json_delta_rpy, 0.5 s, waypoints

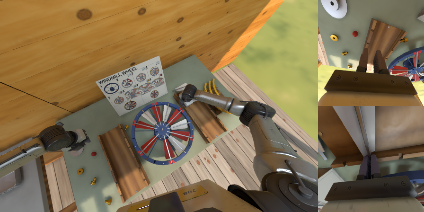R 472 -272 43, 0 0 -100, -96 -27 0, 6. L 353 353 195, 0 -1 -100, 39 -92 1, 18. Base. Head -15 69. Camera 214 -15 801, 35 -9 -93, -26 -97 0

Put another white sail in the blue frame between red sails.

{"right": {"position": {"x": -23.3, "y": 36.0, "z": 63.0}, "rotation": {"roll": -0.5, "pitch": -0.1, "yaw": 24.0}, "grip": 0.00}, "left": {"position": {"x": -0.3, "y": 0.3, "z": 0.1}}, "base": {"forward": 0.1, "left": 0.0, "turn_left": 0.0}}
